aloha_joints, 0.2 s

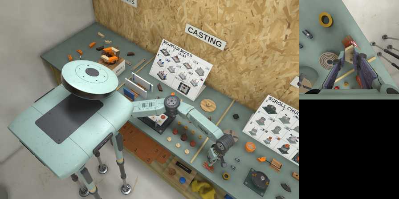R joints 44 104 87 60 79 99 23, 394 -619 68, 0 0 -100, -79 62 0, 21. Torso joints 605. Base. Camera -249 -577 1318, 49 33 -81, 61 -79 5
[0.765, 1.810, 1.525, 1.051, 1.383, 1.727, 0.399, 0.18, 0.605, 0.000, 0.000, 0.000]

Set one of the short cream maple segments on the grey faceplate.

[0.770, 1.820, 1.521, 1.041, 1.378, 1.737, 0.403, 0.10, 0.605, 0.000, 0.000, 0.000]
